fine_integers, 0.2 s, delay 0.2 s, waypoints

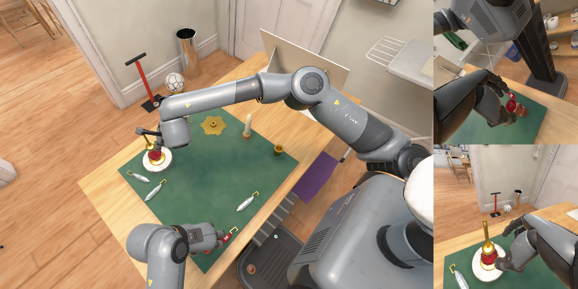R 681 108 161, 30 37 -88, 68 -73 -8, 33, tips 17 13 123, 27 80 125, 6 44 75, -13 40 67. L 326 229 102, 0 0 -100, 49 87 0, 46, tips 17 -15 124, 26 -78 124, 6 -78 125, -13 -40 67. Camera 240 243 762, 39 -37 -84, -72 -70 -3
68087,10831,16126,-26352,-10175,-6232,3283,1675,1266,12325,2657,8017,12517,560,4381,7455,-1310,4019,6652,32574,22901,10217,8018,30328,-5,4594,1710,-1517,12374,2635,-7764,12444,560,-7759,12460,-1309,-4011,6680

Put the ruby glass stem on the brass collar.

68087,10841,16131,-26380,-10183,-6145,3292,1682,1232,12327,2631,8041,12517,560,4389,7434,-1331,4016,6605,32455,22997,7600,8026,30386,-3,4641,1708,-1446,12357,2639,-7725,12489,560,-7777,12464,-1312,-3985,6698
